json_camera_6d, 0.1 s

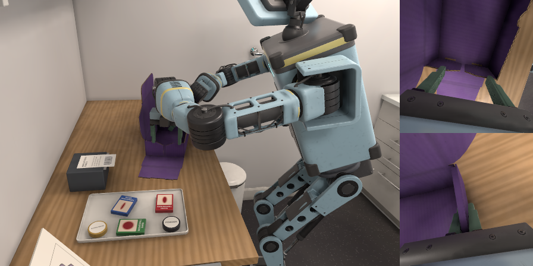R -129 -26 1342, -58 71 40, 6 -45 89, 10. L -125 27 1111, -4 88 47, 100 7 -5, 87. Base. Camera 1409, 4 -89 -45
{"right": {"position": [-0.129, -0.026, 1.342], "rotation": [-0.815, -0.538, -0.213, 0.062, -0.447, 0.892], "gripper": 0.010}, "left": {"position": [-0.125, 0.027, 1.111], "rotation": [0.081, -0.462, 0.883, 0.996, 0.071, -0.055], "gripper": 0.087}, "base": [0.000, 0.000, 0.000]}

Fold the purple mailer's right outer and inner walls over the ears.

{"right": {"position": [-0.132, -0.011, 1.351], "rotation": [-0.809, -0.545, -0.220, 0.062, -0.451, 0.890], "gripper": 0.010}, "left": {"position": [-0.126, 0.042, 1.118], "rotation": [0.079, -0.452, 0.888, 0.996, 0.073, -0.052], "gripper": 0.088}, "base": [0.000, 0.000, 0.000]}
